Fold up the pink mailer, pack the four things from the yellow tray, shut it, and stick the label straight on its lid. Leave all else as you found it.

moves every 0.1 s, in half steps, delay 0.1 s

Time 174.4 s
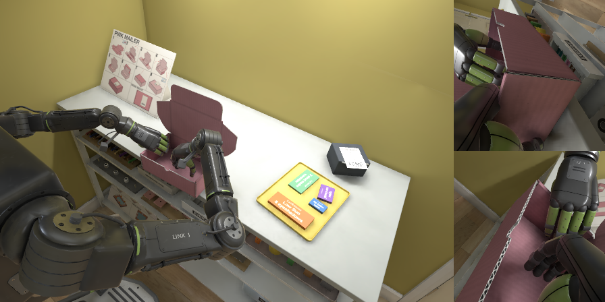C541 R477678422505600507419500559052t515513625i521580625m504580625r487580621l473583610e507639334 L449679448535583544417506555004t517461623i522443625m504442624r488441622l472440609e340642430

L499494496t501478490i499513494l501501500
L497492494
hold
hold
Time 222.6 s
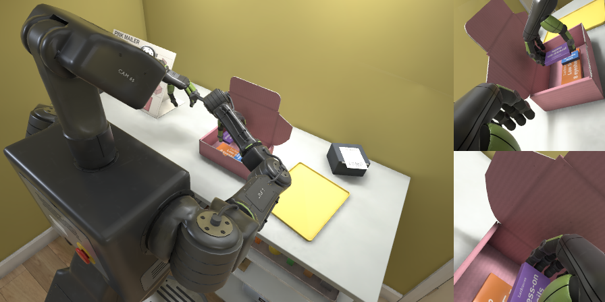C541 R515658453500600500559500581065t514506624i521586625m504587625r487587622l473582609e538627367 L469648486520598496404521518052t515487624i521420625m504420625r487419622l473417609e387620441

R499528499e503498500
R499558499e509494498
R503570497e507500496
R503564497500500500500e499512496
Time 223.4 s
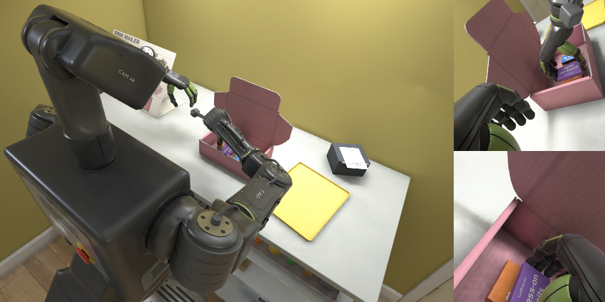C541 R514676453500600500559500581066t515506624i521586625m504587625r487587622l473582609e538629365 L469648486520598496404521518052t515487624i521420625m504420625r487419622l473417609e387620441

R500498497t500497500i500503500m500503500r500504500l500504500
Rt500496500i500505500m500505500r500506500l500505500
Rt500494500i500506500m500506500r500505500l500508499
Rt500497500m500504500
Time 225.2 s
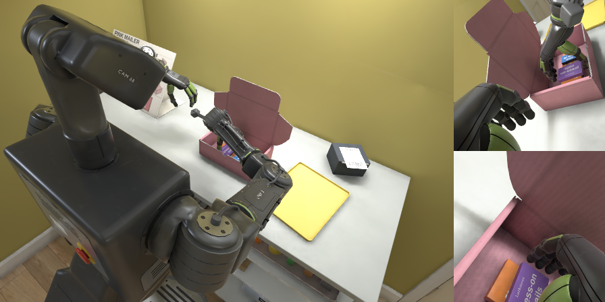C541 R515674453500600500559500581079t514500624i521594625m504594625r487593622l473594607e539630365 L469648486520598496404521518052t515487624i521420625m504420625r487419622l473417609e387620441

R507390490503500497500t501507501i500496501m500498500e519448509
R515390484509500495500t500506500i500494500m500495500r500496500l500497501
R527396473515500489500t500505500m500495500r500496500l500496502
R537400463519500485500t500504500i500496500m500495500r500496500l500491501
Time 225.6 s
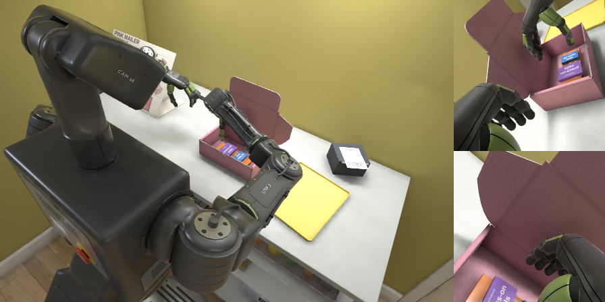C541 R517652451503600505559494581069t515506624i521589626m504590625r487590622l473592608e543621366 L469648486520598496404521518052t515487624i521420625m504420625r487419622l473417609e387621441

R540402458522500482500t500504500i500495500m500495500r500495500l500493501
R540402461523502484500t500504500i500495500m500495500r500495500e545460472
R534408474525502483500t500504500i500495500m500495500r500495500l500499500
R532408490528500480500t500501500i500499500m499500500r500496500
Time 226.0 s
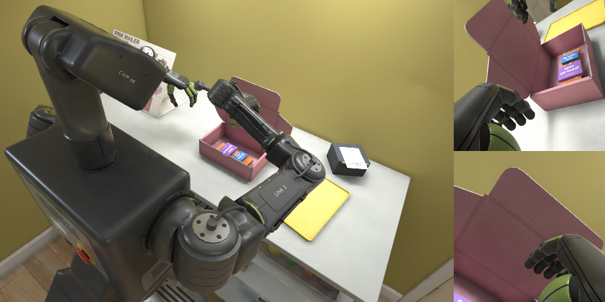C541 R526631444515597521558474578059t515510624i521583625m504584625r487584622l473584609e553613360 L469648486520598496404521518052t515487624i521420625m504420625r487419622l473417609e387621441

R525412501529500479500t500505500i500497500m500499500
R525416510529500479500t500502500i500499500m500497500
R527434524520500484500t500503500i500498500m500498500
R535456535512500492500t500501500m500497500r500499500l500498500
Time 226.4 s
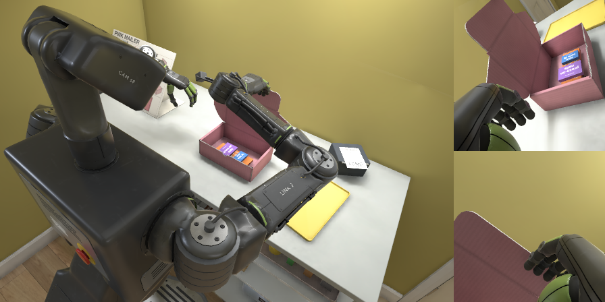C541 R532613446530587540551450570052t515514624i521580625m504581625r487581622l473583609e557607357 L469648486520598496404521518052t515487624i521420625m504420625r487419622l473417609e387621441

R541482547501500499500t500504500i500497500m500499500e493482510
R539504548496500504500i500495500m500496500r500495500l499497500e490486512
R528524537t500504500i500495500m500495500r500495500l499496500e491504508
R518534522m500495500r500495500l500496500
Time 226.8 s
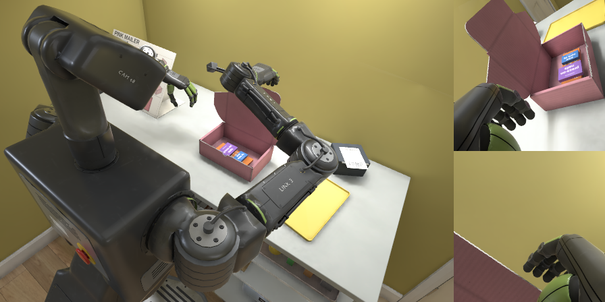C541 R540611456530586540551450569045t515517624i521576625m504578625r487578622l472580609e556603359 L469648486520598496404521518052t515487624i521420625m504420625r487419622l473417609e387621441

R510524507t500503500m500499500
R504510499500500500500t500508499i500496500m500499500
Rt500501500i500498500
Rt500498500i500501500m500499500
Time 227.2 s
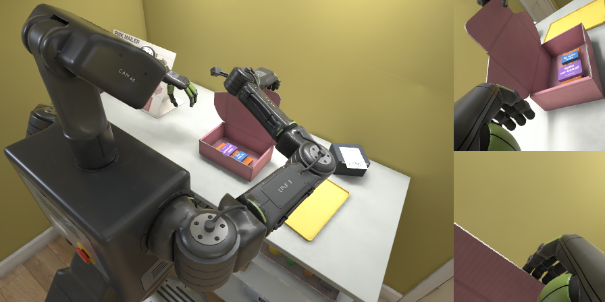C541 R542615458530587540551450570036t515523624i521572625m504575625r487575622l473577609e556605359 L469648486520598496404521518052t515487624i521420625m504420625r487419622l473417609e387620441

Rt500503500i500495500m500495500r500494500l500496500
Rt500504500
Ri500494500m500495500r500494500l500496500
Rt500503500i500494500m500495500r500494500l500496500
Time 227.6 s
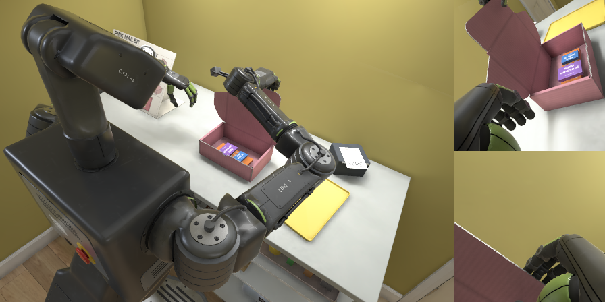C541 R542615458530587540551450570030t515525624i521568626m504570625r487569622l473574609e556605359 L469648486520598496404521518052t515487624i521420625m504420625r487419622l473417609e387620441

Rt500503500i500494500m500495500r500494500l500496500
Rt500503500i500494500m500495500r500494500l500495500
Rt500504500i500494500m500495500r500494500l500495500
Rt499504500i500494500m500495500r500494500l500495500
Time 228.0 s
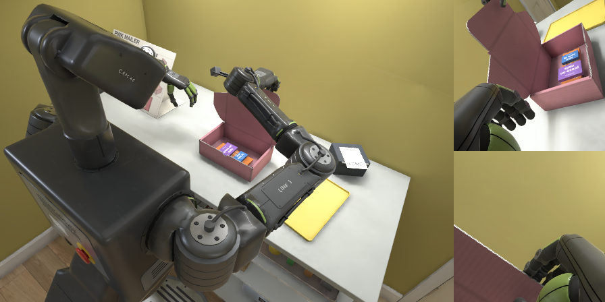C541 R541615458530587540551450570020t516528624i521561626m504564625r487562622l473568609e556605359 L469648486520598496404521518052t515487624i521420625m504420625r487419622l473417609e387620441

Rt499504500i500494500m500495500r500494499l500494500
Rt500504500i500493500m500495500r500493499l500494500
Rt500504500i500494499m500495500r500494500l500494500
Rt500504500i500497499m500495500r500496500l500494500
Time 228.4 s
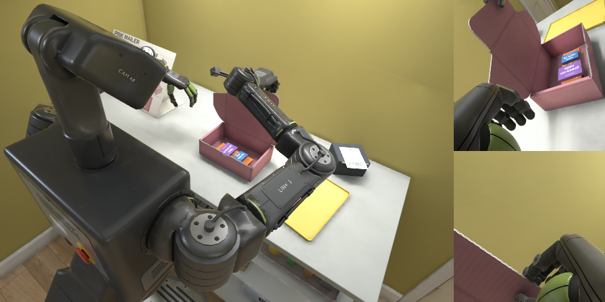C541 R541615458530587540551450570008t515533624i521554626m504558625r487554621l473561610e556605359 L469648486520598496404521518052t515487624i521420625m504420625r487419622l473417609e387620441

R500498497t500499500m500495500l500494500
Rt500501500i500499500m500497500l500494500
Rt501511497i499494498m500499499r501498499l500498499
Rt502521493i499490496m500497498r501497499l501497499
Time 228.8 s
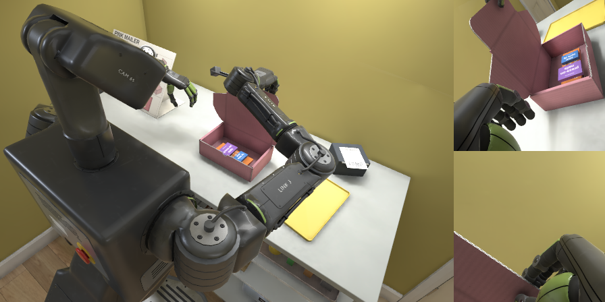C541 R541615458530587540551450570005t515533625i521551626m504553625r487552622l472555610e556605359 L469648486520598496404521518052t515487624i521420625m504420625r487419622l473417609e387620441

Rt503527489i499487494m500496497r501497499l501496499
Rl501497499
Rt503525490i498487495m500496499r500496498l501496499
hold
